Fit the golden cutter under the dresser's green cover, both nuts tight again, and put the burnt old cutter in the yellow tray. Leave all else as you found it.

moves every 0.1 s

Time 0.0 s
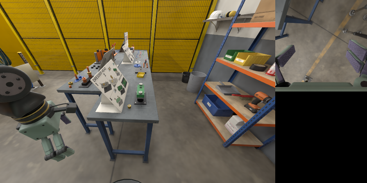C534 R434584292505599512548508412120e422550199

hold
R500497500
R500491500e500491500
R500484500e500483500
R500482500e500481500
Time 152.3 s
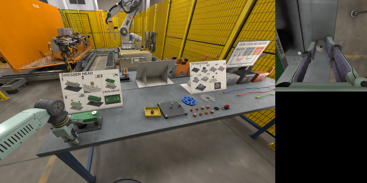C534 R409629314500600500523500403025e408563224

R500490500
R500481500500497500500
R500476500500482500500
R500476500500465500500
R500476500500454500500
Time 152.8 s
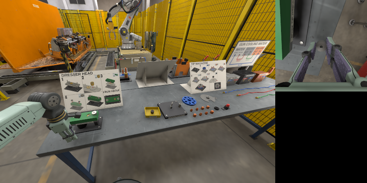C534 R408619314500600500553500415025e409557224

R500475500500451500500e503491500
R500475500500449500500e503492500
R500475500500449499500e501497501
R500475501500450500500e503491502
R500476502500449500500e500497504
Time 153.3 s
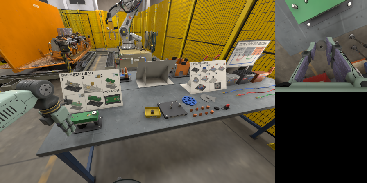C534 R409608315500600500598500480025e411552224

R498479503500450500500e502492506
R498482506500449500500e501494507
R497486508500449500500e501494510
R497489510500449500500e500495511
R496493511500450500500e498499512
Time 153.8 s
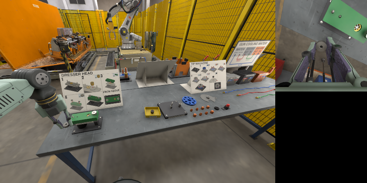C534 R407598318500600500571500570025e411549228

R496495512500450500500e500496513
R495497514500449500500e498501514
R495498515500450500500e498501515
R495499516500450500500e501495515
R494500517500449500500e499499517
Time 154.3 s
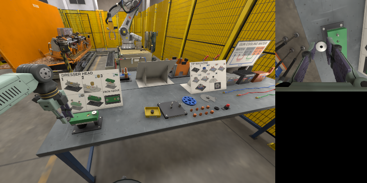C534 R404597326500600499489501599025e411548236

R494500518501449501500e499501517
R494500518501450501500e501497516
R494500517500450500500e500501517
R495500516500450500500e499502517
R495503513500456500500e500500514
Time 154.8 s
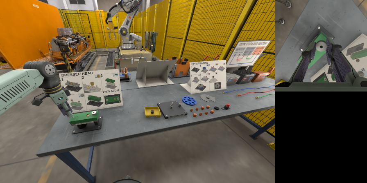C534 R401598334500600500416500555025e410549245

R497504510500464501500
R498508507501477500500
R499512504501491500500
R498510502
hold
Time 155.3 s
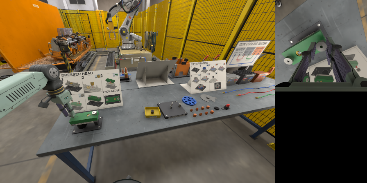C534 R400602337500600500405500530025e410549247

hold
hold
R500500500
R500502500
R501505500
R501506500
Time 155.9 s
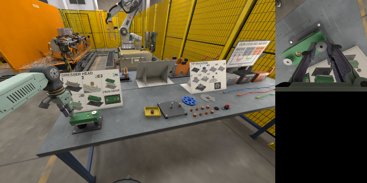C534 R400603337500600500405500530025e410549247

R500506500
R500506500
R500506500
R500504500
hold
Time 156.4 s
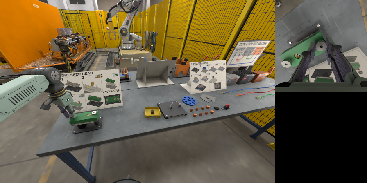C534 R400605337500600500405500530025e410550247

hold
R500502501500524500500
R500502501500549500500
R500502501500561500500
R500502501500562500500
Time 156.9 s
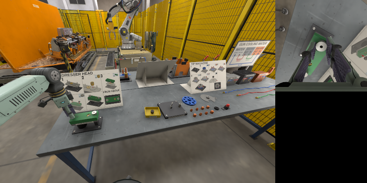C534 R400605337500600500442500581025e408554248

R500502501500563500500
R501502501500563500500
R501502500500562500500
R501502500500563500500
R501502500500564500500e496516503
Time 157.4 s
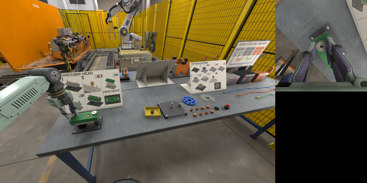C534 R400605337500600500547500588025e407560248

R501502500500563500500e497511502
R501502500500562500500e500499500
R501502500500563500500
R501502500499563500500
R501502500499564500500e500501501
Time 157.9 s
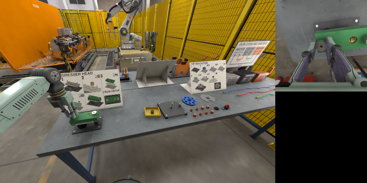C534 R400605337500600500600500510025e406562249

R501502500499563500500e501496499
R501502499500562500500
R501502499500563500500
R501502499500562500500e500499500
R501502499499564500500e501496501
